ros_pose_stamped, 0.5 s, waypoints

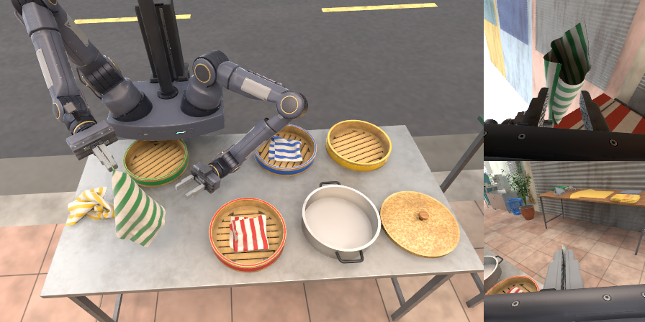R 565 -52 1180, 79 58 -21, 59 -81 0, 2. L 469 85 917, 67 -72 19, 74 67 -5, 41. Base. Camera 1113 254 1796, -65 3 -76, 7 100 -2
right_pose: {position: {x: 0.5654, y: -0.0520, z: 1.1802}, orientation: {x: -0.738, y: -0.242, z: -0.598, w: 0.196}}
right_gripper: {position: 0.0025}
left_pose: {position: {x: 0.4690, y: 0.0848, z: 0.9169}, orientation: {x: 0.240, y: 0.588, z: -0.325, w: 0.701}}
left_gripper: {position: 0.0411}
base: {forward: 0.0000, left: 0.0000, turn_left: 0.000}

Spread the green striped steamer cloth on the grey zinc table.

right_pose: {position: {x: 0.5454, y: -0.0610, z: 1.1867}, orientation: {x: -0.731, y: -0.264, z: -0.591, w: 0.214}}
right_gripper: {position: 0.0026}
left_pose: {position: {x: 0.4686, y: 0.0712, z: 0.9195}, orientation: {x: 0.305, y: 0.530, z: -0.417, w: 0.673}}
base: {forward: 0.0002, left: -0.0003, turn_left: 0.000}
